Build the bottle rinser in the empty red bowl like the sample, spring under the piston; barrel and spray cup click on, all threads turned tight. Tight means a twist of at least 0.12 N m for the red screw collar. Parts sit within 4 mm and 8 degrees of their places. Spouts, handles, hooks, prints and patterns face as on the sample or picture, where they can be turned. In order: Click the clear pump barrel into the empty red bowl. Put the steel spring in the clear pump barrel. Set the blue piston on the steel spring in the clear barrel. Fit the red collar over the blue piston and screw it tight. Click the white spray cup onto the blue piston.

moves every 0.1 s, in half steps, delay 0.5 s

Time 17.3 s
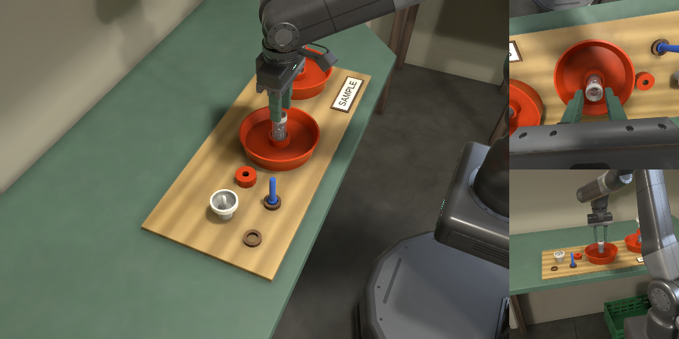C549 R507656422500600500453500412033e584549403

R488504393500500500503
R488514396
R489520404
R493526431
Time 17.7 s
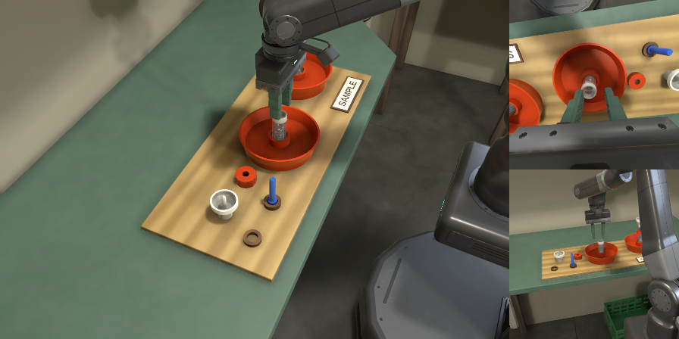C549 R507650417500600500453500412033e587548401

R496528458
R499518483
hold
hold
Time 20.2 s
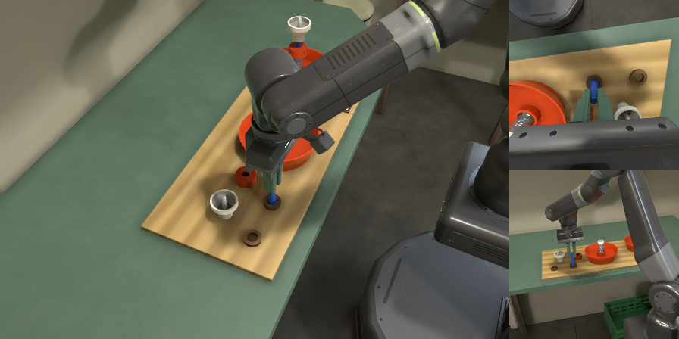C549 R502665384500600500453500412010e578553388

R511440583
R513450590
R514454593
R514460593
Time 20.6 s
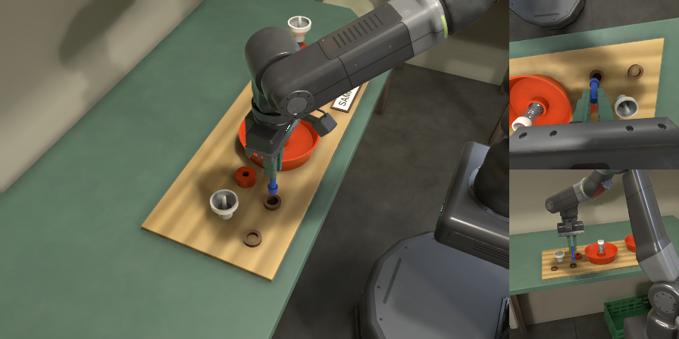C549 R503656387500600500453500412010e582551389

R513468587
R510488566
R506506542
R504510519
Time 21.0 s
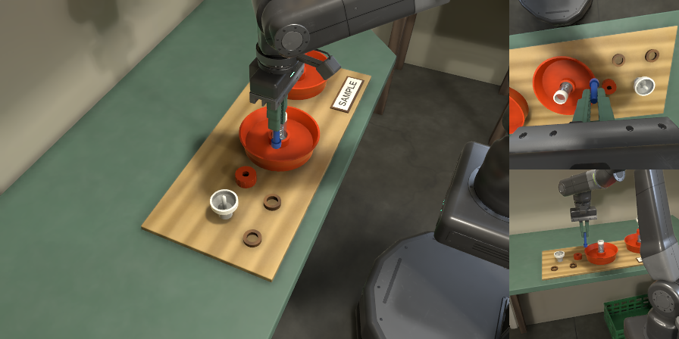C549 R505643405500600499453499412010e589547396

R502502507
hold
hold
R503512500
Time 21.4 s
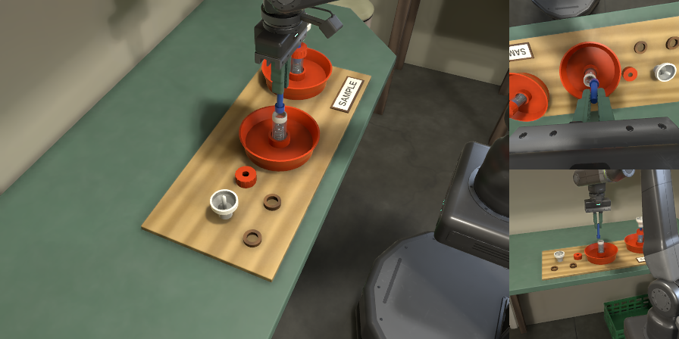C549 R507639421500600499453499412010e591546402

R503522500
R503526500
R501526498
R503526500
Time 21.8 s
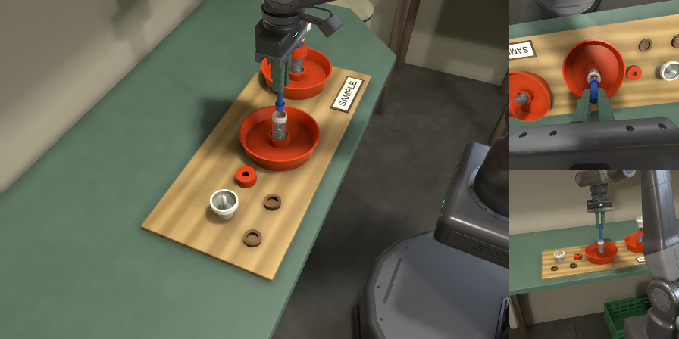C549 R507640422500600500453500412010e591547402

R503524500
R503524500
R502522501500500500517
R502514501
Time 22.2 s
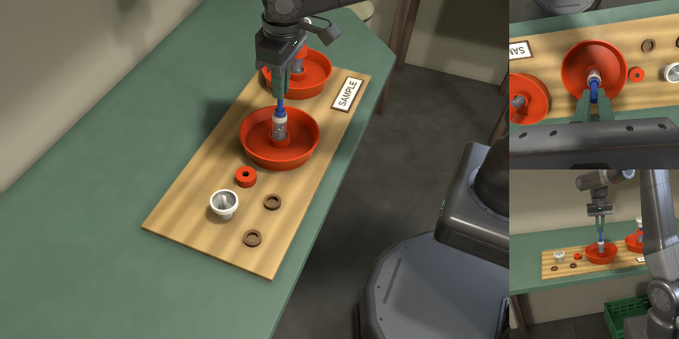C549 R507644422500600500453500412010e589547402

hold
hold
hold
hold
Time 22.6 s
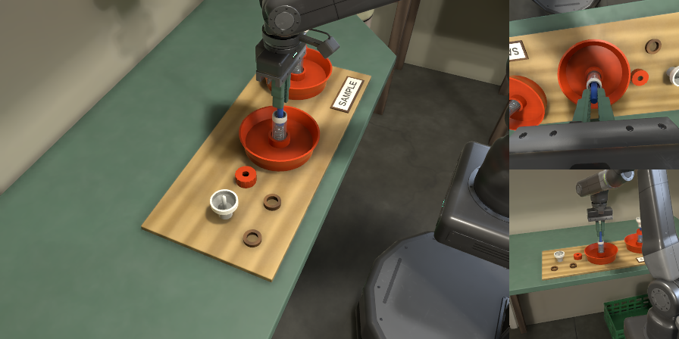C549 R507650422500600500453500412010e587548402

hold
hold
R501478498500492500500
R501458498500480500500
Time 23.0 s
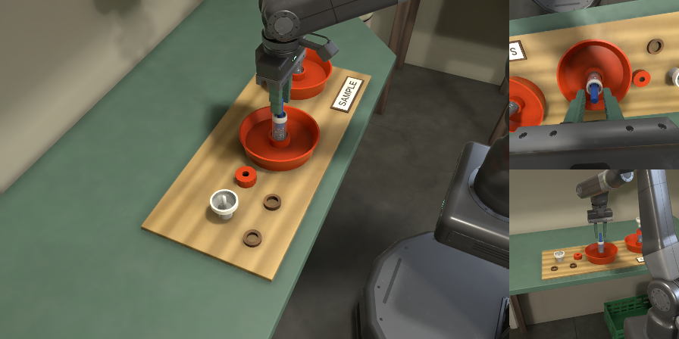C549 R507651422500600500453500412028e586548403

R496444492500472500500
R489446483500468500509
R476472467500464500500
R468506454500464500518
R466530450500464500500
R468540454500464500510
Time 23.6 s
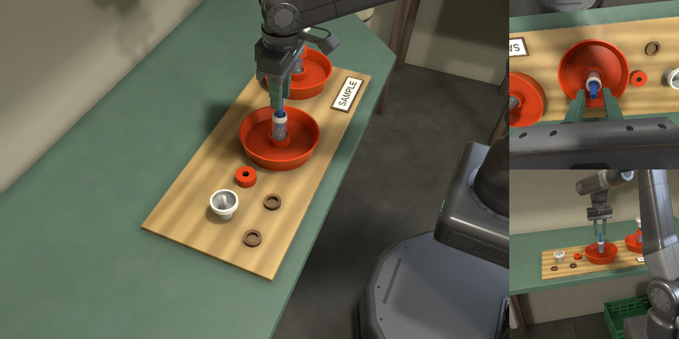C549 R507647422500600500459500409027e588548402

R471546457500464500500
R470548459499466502509
R474550462499466502500
R477552465499464502500
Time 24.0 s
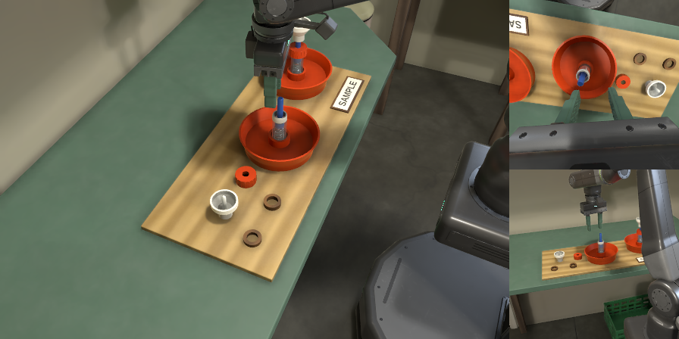C549 R502641416500600500483500401045e587548400

R480558470500464500500
R485560477500466500500
R492554488499472502500
R497542495500478503500
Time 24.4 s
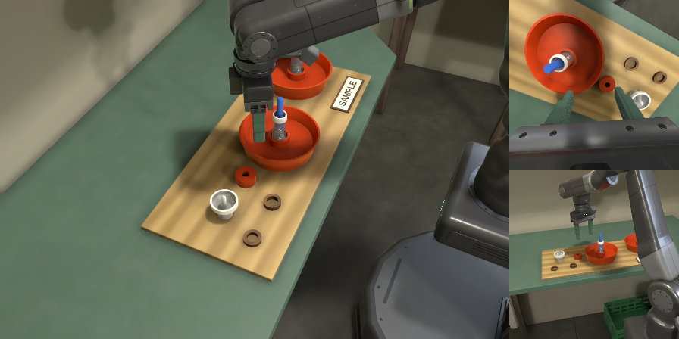C549 R495651406501600500510500400064e578552397

R501522498502486501500
hold
R503498500
hold
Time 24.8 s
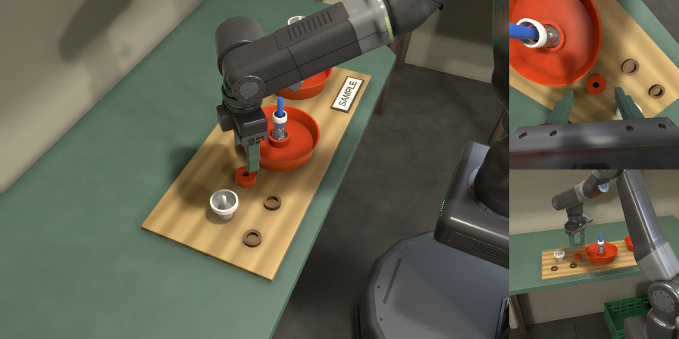C549 R491662400501600500532500405064e569557393

R502500501
R503514503
R503528503
R504536501
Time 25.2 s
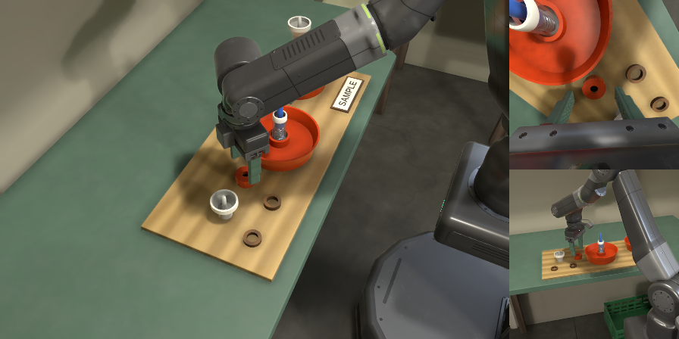C549 R490669399500600501546500411064e566559393

R502532501
R502518501
hold
R504498501
R503498500499500502468
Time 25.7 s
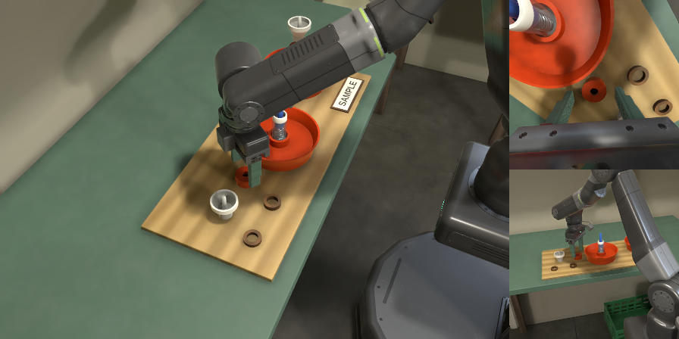C549 R490673399500600501545500411064e565560392

R503498500
hold
hold
hold
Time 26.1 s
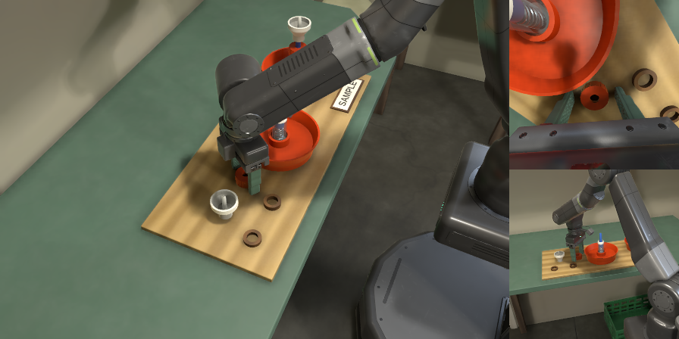C549 R490677399500600501545500411064e562562392

hold
hold
R502498501500500500492
hold
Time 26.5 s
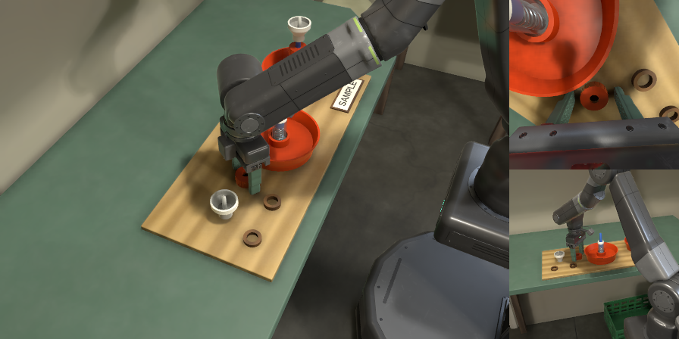C549 R490677399500600500545500411052e563562392

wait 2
R503476500500492500500
R504450501500484500500
R505422504500474500500
R508408509500466500500
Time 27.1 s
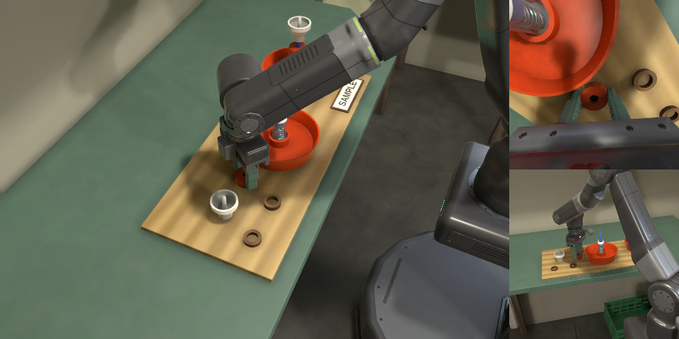C549 R490677399500600500545500411039e563562392

R516400521500462500500
R527402533500462500500
R540414549500462500500
R549430563500462500500
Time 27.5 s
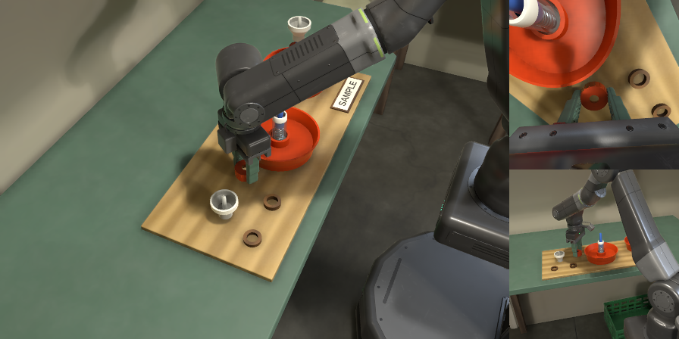C549 R490671399500600500552500415039e565560393

R554446572500464500500
R554462572500464500500
R543486557501470498500
R529504537501480498500
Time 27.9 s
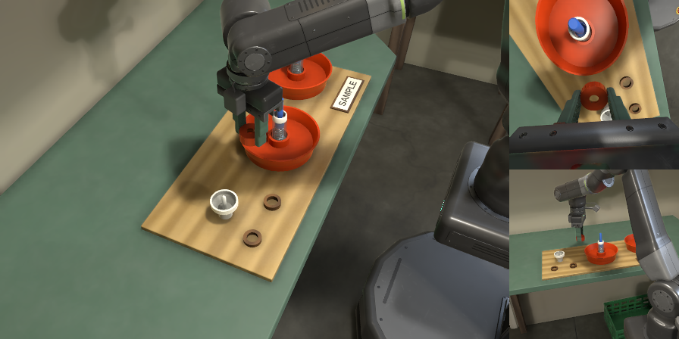C549 R494650404500600500574500433039e576553395

R514508517501490498500
R506504505
hold
hold
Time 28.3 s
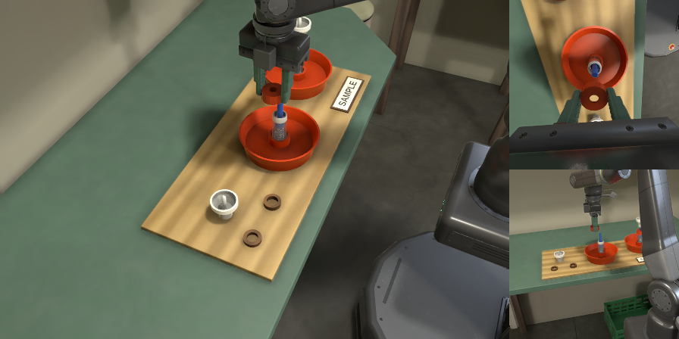C549 R505640419499600499589500455039e588547401

R502512501
R502524501
R502530501
R503528500
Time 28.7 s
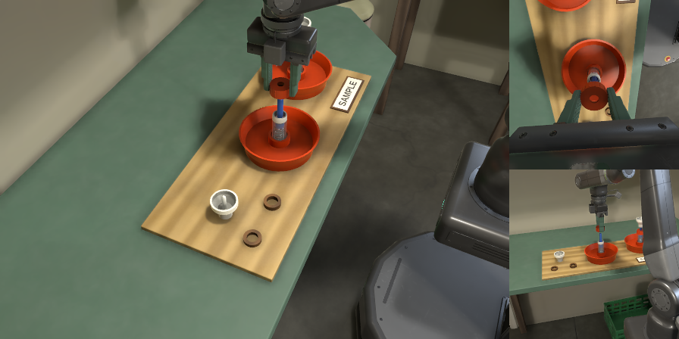C549 R507642422500600500592500461039e590547402

R503530500
R503530500
R502530501
R500528500
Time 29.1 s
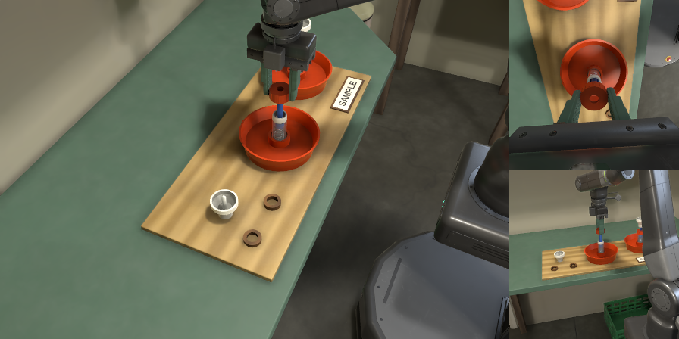C549 R507645422501600500592500461039e589547402

R503526500
R503520500499506502500
R503510500499542502500
R503504500500580500500
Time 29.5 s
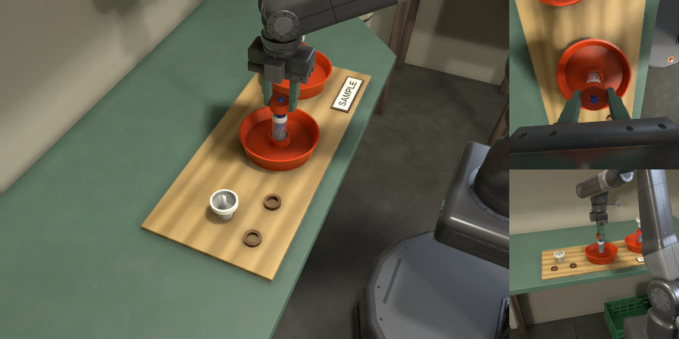C549 R507652422501600500592500461039e586548402

R502504501500600500500
R502504501500604500500
R502504501500604500500
R503504500500604500500
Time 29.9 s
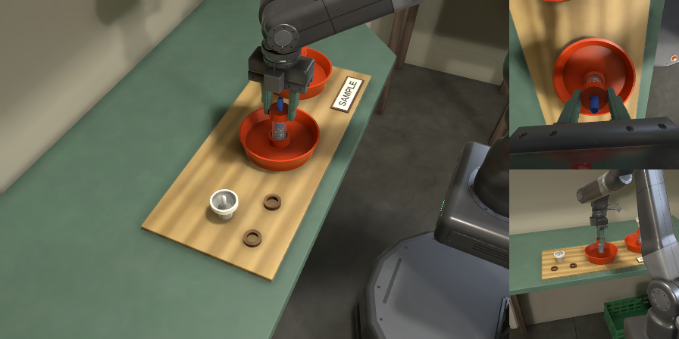C549 R507656422500600500590500456039e584549403

R503504500500606500500
R502504501500606500500
R502504501498604499500
R502504501500604500500
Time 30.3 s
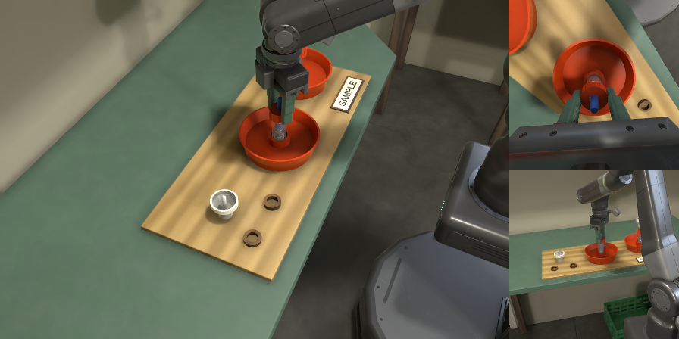C549 R507657422500600500539500408039e584549403

R503504500500604500500
R503504500500606500500
R502504501500606500500
R502504501500604500500
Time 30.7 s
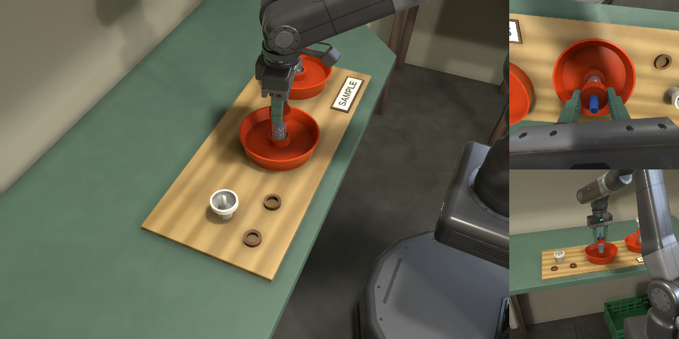C549 R507657422500600500464500407039e584549403

R502504501500604500500
R503504500500604500500
R503504500500604500500
R502504501500606500500
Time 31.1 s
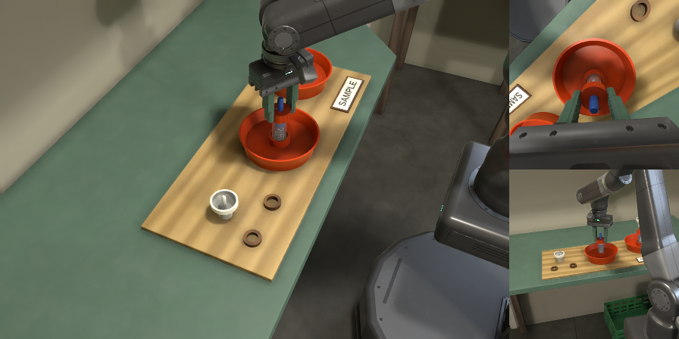C549 R507657422500600501410500457039e583549403

R502504501500606500500
R503504500500604500500
R503504500500604500500
R502504501500598500500
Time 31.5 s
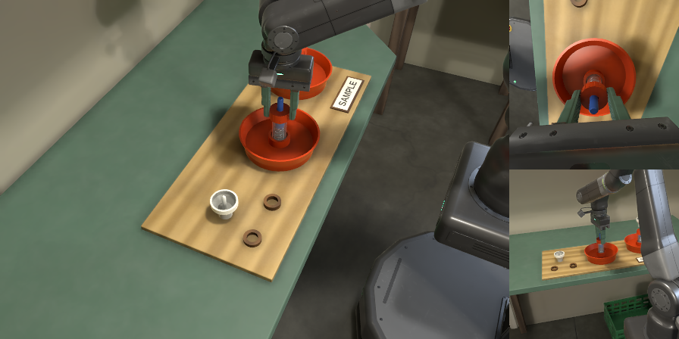C549 R507657422500600500405500531039e583549403

R502504501500562500500
R503504500500524500500
hold
hold
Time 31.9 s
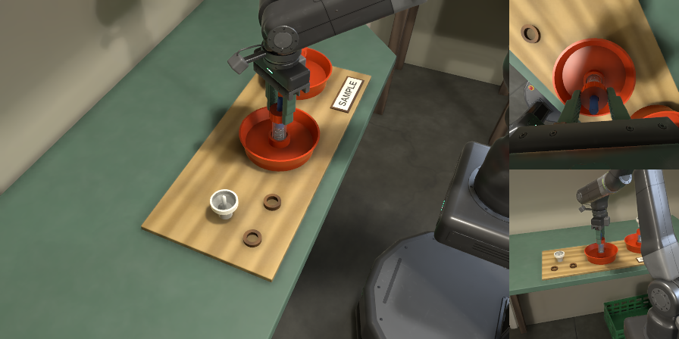C549 R507657422500600500452500588039e583549403

R502504501500500500511
hold
hold
hold
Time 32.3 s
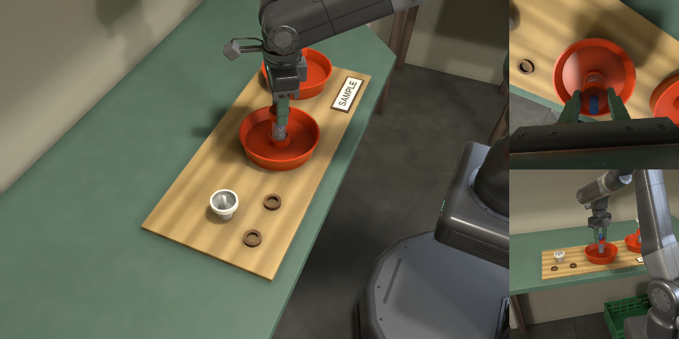C549 R507657422500600500488500599039e583549403

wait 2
R503498500500494500500
R501498498500456500500
R501498498500416500500
R503498500500396500500
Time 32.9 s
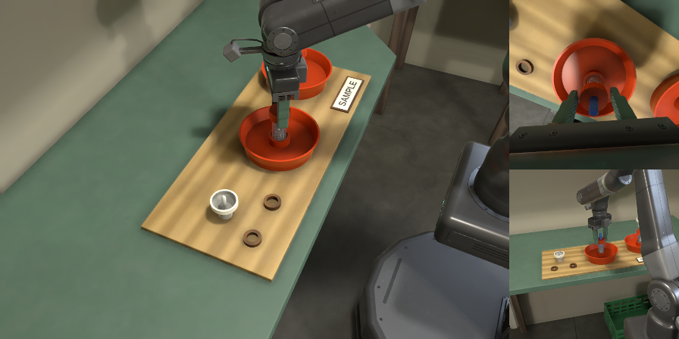C549 R507658423500600500488500599050e583550403

R502498501499394502500
R502498501499392502500
R502498501500392500500
R503498500500392500500
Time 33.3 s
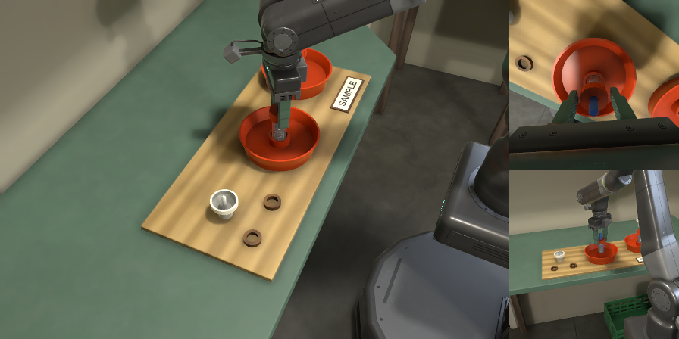C549 R507658423500600500482500598050e583550403

R503498500500392500500
R503498500500392500500
R503498500500394500500
R500498500500394500500
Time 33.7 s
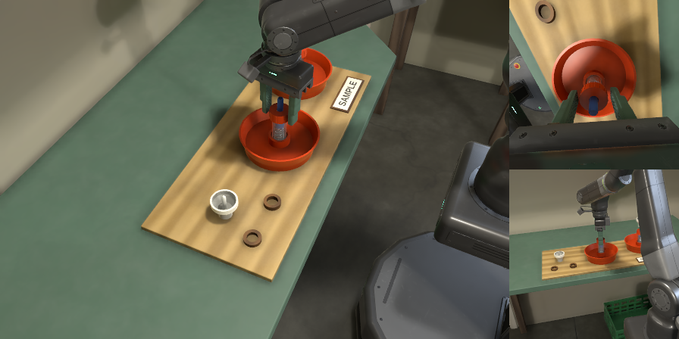C549 R507658422500600500414500552050e583550403

R502498501500392500500
R503500500500392500500
R503498500500392500500
R502498501500392500500
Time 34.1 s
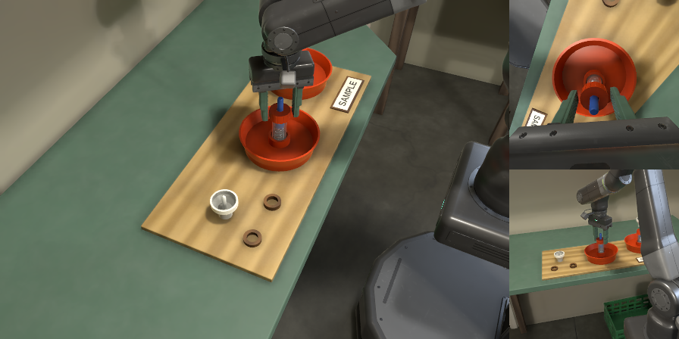C549 R507657422500600500403500475050e583550403

R502498501500392500500
R503500500500392500500
R501498498500392500500
R501498498500394500500
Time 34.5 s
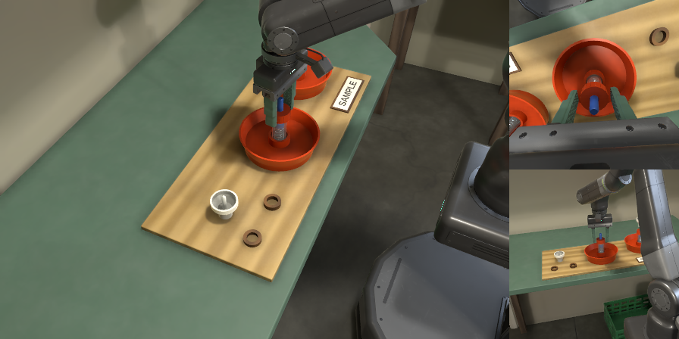C549 R507657422500600500450500414050e583550403

R502498501500394500500
R502498501500392500500
R502498501499392502500
R503498500499392502500
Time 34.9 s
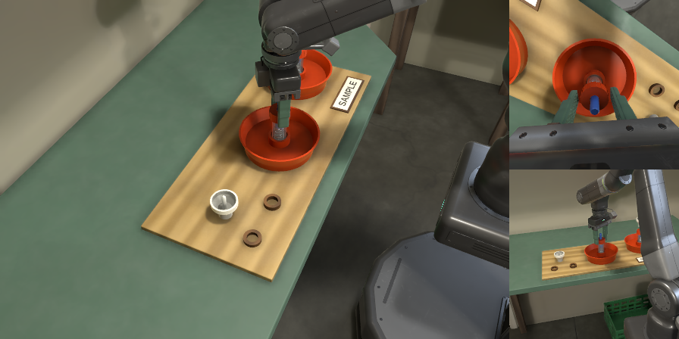C549 R507657422500600500526500404050e583550403

R503498500500392500500
R503498500500392500500
R503498500500392500500
R502498501500392500500
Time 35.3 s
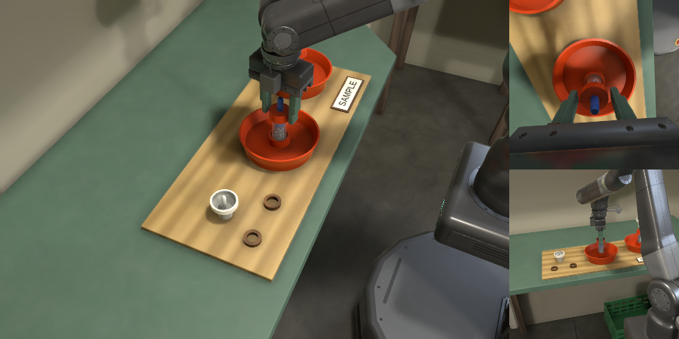C549 R507657422500600500587500451050e583550403

R500498500500392500500
R501498498499394502500
R503498500499400502500
R504498501500436500500
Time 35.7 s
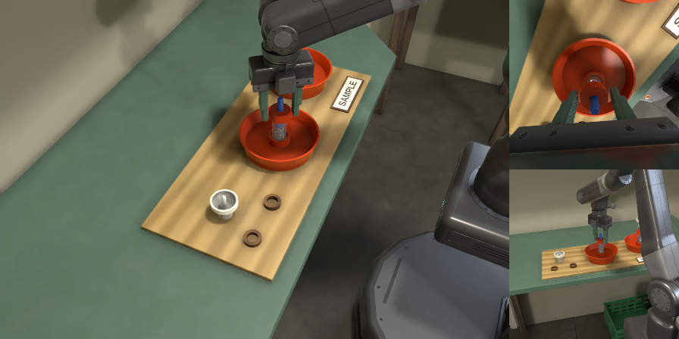C549 R507657422500600500596500528050e583549403

R502500501500476500500
hold
R502498501500500500482
R503498500
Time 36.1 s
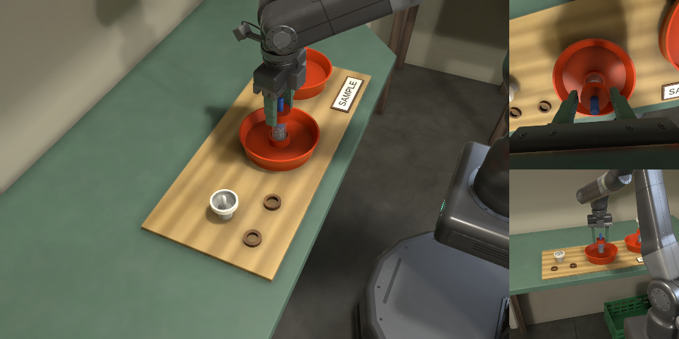C549 R507657422500600500548500588050e583550403

hold
hold
hold
hold
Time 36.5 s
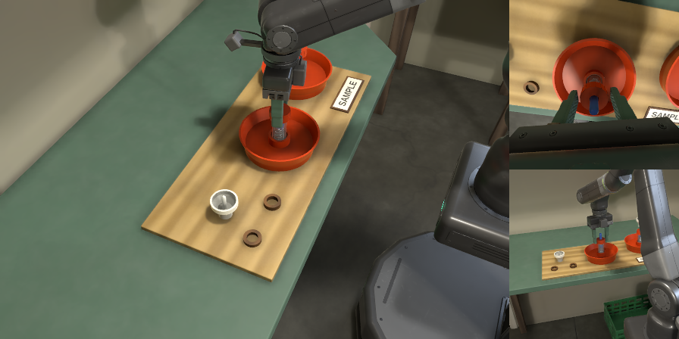C549 R507657422500600500521500598050e583550403

R502498501502508501492
R502498501502544501500
R502498501500584500500
R502498501500604500500
R503500500502608501500
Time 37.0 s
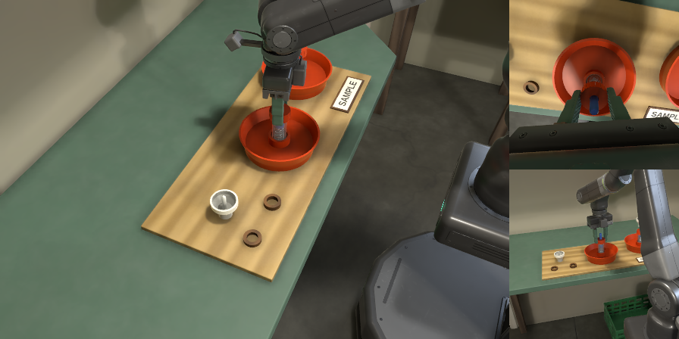C549 R507657422501600500521500598039e583550403

R503500500502608501500
R502500501500608500500
R502500501500608500500
R502500501500608500500
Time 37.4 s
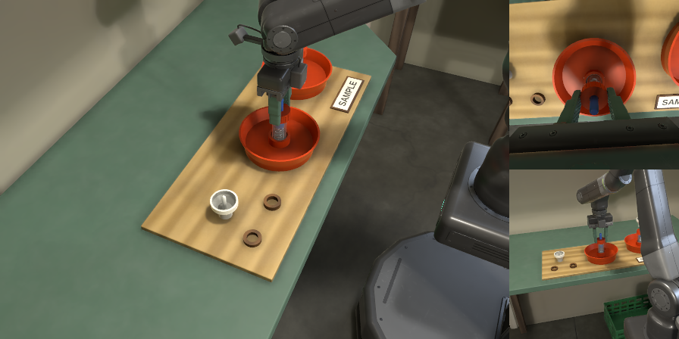C549 R507657422501600500550500587039e583550403

R503500500500606500500
R503500500500608500500
R502500501501608498500
R502500501501608498500
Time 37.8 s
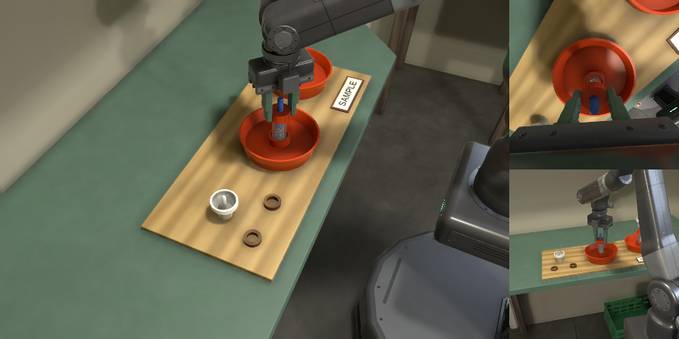C549 R507657422500600500597500525039e583549403

R503500500500608500500
R503500500500608500500
R502500501500608500500
R502500501500608500500
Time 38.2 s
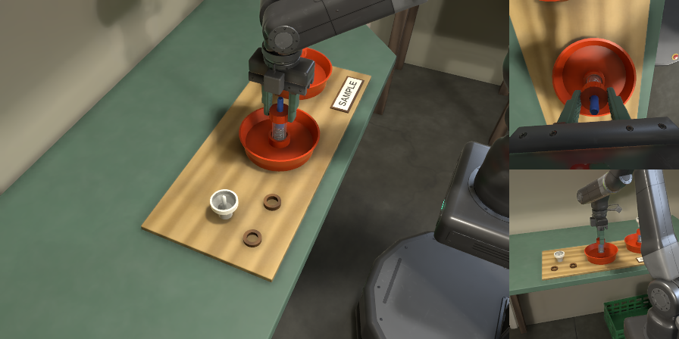C549 R507657422499600500586500449039e583549403

R502500501500608500500
R503500500500606500500
R503500500500606500500
R502500501500608500500
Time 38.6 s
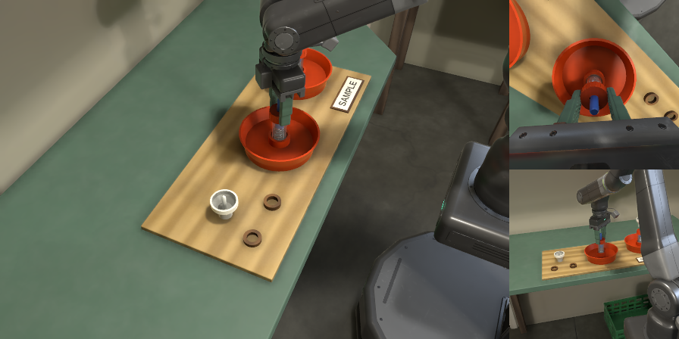C549 R507657422500600500523500403039e583549403

R502502501500608500500
R502502501500608500500
R503502500500608500500
R503502500500608500500
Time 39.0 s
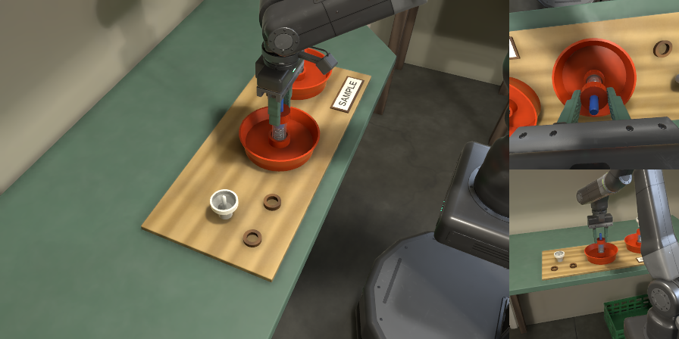C549 R507657422500600500456500410039e583549403

R502502501500608500500
R502502501500608500500
R503502500500608500500
R503502500500608500500
